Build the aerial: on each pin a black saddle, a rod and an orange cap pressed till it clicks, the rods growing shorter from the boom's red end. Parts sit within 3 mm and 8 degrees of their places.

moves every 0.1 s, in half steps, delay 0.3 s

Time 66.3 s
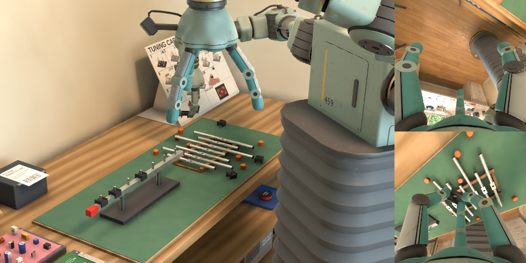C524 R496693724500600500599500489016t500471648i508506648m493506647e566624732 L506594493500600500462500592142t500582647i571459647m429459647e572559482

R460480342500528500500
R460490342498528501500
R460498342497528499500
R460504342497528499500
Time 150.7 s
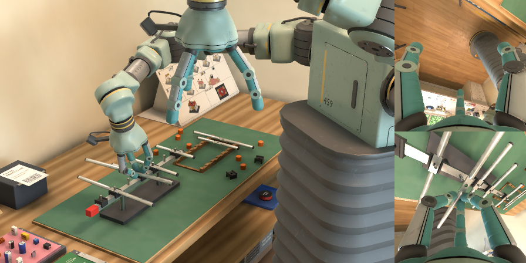C524 R464693623518594528550467580007t500484648i507505648m493505647e488621666 L506594493500600500462500592142t500582647i571459647m429459647e573559482

R471502449
R486504473
R495506489
hold
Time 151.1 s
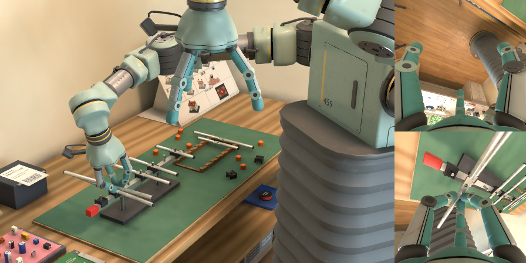C524 R453693606519594528550467580007t500484648i507505648m493505647e485621644 L506595492500600500462500592142t500582647i571459647m429459647e573559482

hold
hold
hold
hold
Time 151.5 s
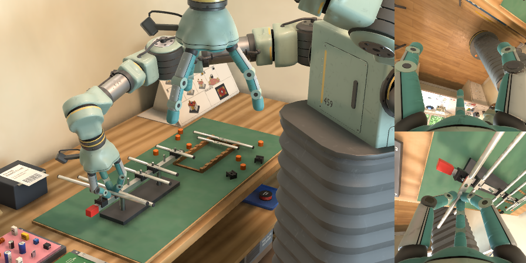C524 R451695602518594528551467580007t500484648i507505648m493505647e485622639 L506594492500600500462500592142t500582647i571459647m429459647e573559482

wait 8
R504496502
hold
hold
R504498502
hold
R504498502
hold
hold
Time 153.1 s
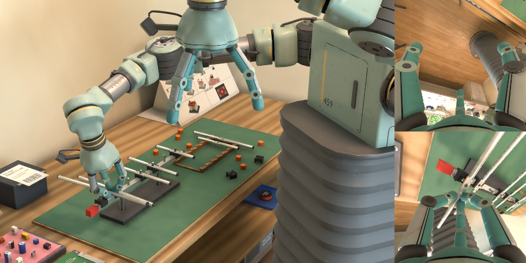C524 R451695602518594527551467580007t500484648i507505648m493505647e485622639 L506594492500600500462500592142t500582647i571459647m429459647e573559482

R502502503
R501508502
R501514502
R501514502
R503512501
R503510501
R503508501
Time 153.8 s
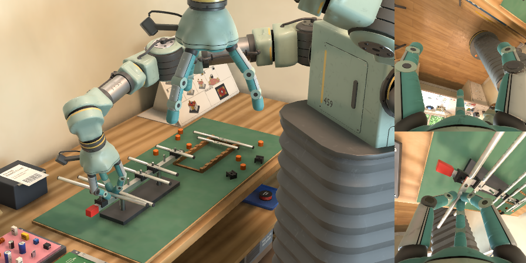C524 R451696603518594527551467580007t500484648i507505648m493505647e485623639 L506594492500600500462500592142t500582647i571459647m429459647e573559482

R504506502
R504504502
hold
hold
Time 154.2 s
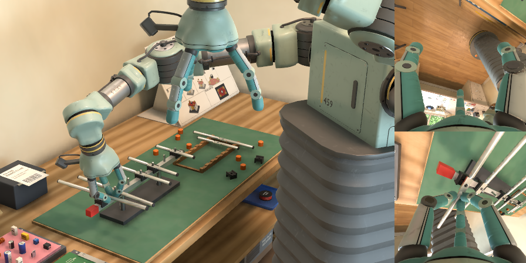C524 R451698602518594527551467580007t500484648i507505648m493505647e485624638 L506594492500600500462500592142t500582647i571459647m429459647e573559482

hold
hold
R503502501
R503506501
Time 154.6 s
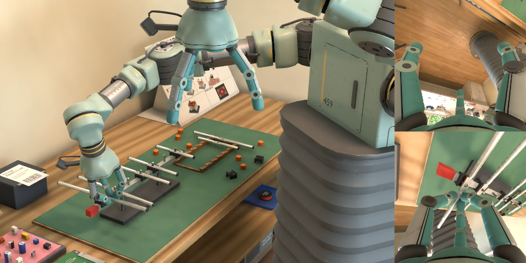C524 R451699603518594527551467580007t500484648i507505648m493505647e485625638 L506594492500600500462500592142t500582647i571459647m429459647e573559482

R503510501
R503510501
R504508502
hold
R504502502
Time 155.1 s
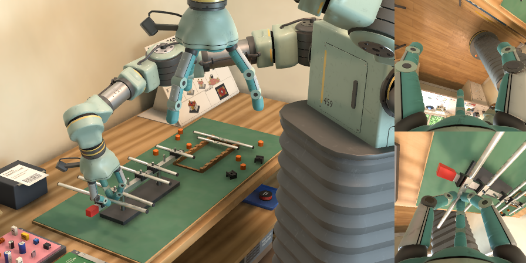C524 R451700602518594528551467580007t500484648i507505648m493505647e486626638 L506594492500600500462500592142t500582647i571459647m429459647e573559482

hold
hold
hold
Rt500497499i503502500m497502500
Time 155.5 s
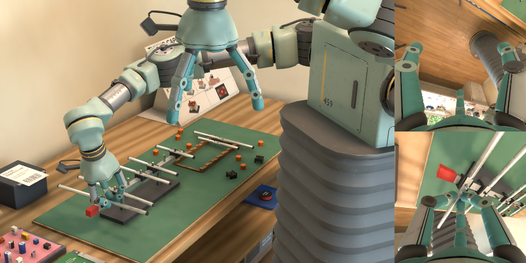C524 R451701603518594527551467580007t500484648i507505648m493505647e486626638 L506594492500600500462500592142t500582647i571459647m429459647e573559482

hold
Rt500496499
Rt500496499i503501500m497502500
Rt500496499m498501500
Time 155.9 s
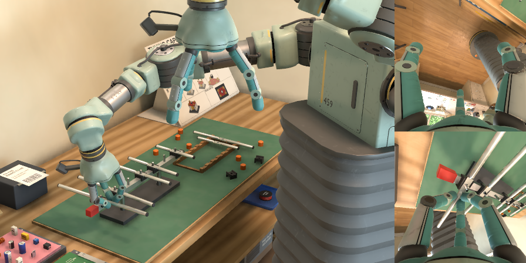C524 R451702603518594527551467580009t500483647i508506647m492506647e486627638 L506594492500600500462500592142t500582647i571459647m429459647e573559482

Rt500495500m499500500
Rt500494501
Rt500496501
Ri501500499
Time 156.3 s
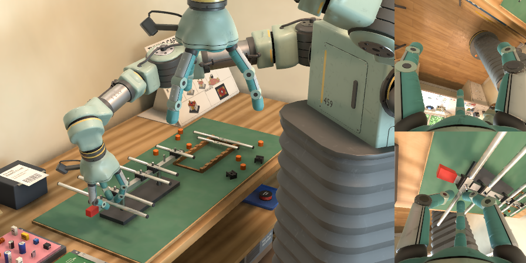C524 R451702603518594527551467580017t500478646i511507647m489508647e486627638 L506594492500600500462500592142t500582647i571459647m429459647e573559482

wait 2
R504476502
R508452505
R521430520498498501500
R540420539498496501500
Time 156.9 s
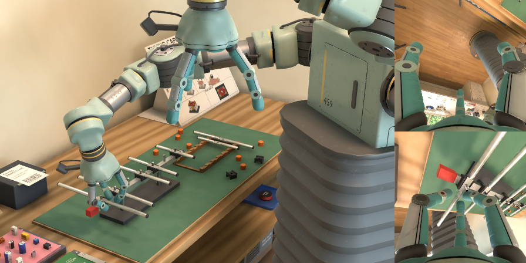C524 R451702602518594527551467580020t500473647i512507646m489507647e486627638 L506594492500600500462500592142t500582647i571459647m429459647e573559482

R568436569493484500500e504470617
R592456594489472497500e517482651
R610480611484462496500
R617496618481458495500
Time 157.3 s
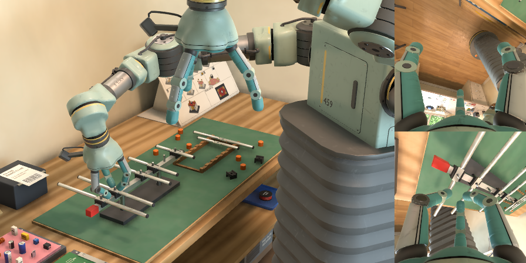C524 R453692605517595527550468580020t500473647i512507646m489507647e485621643 L506595492500600500462500592142t500582647i571459647m429459647e573559482

R620506619481456495500
R619512617481454495500
R620518616482454497500
R620522616483454499500
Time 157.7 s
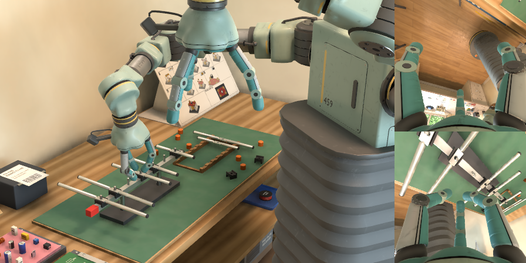C524 R468689621514596522534474591020t500473647i512507646m489507647e489619668 L506594493500600500462500592142t500582647i571459647m429459647e573559482

R620524616483454499500
R618528616484452500500
R618532616486452499500
R617536614487452501500
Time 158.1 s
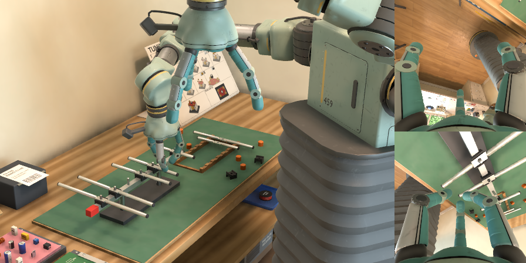C524 R486692639510598516511483598020t500473647i512507646m489507647e500620692 L506594493500600500462500592142t500582647i571459647m429459647e573559482

R615540612485454502500
R615542612486454504500
R614546611486454504500
R612548607486454504500
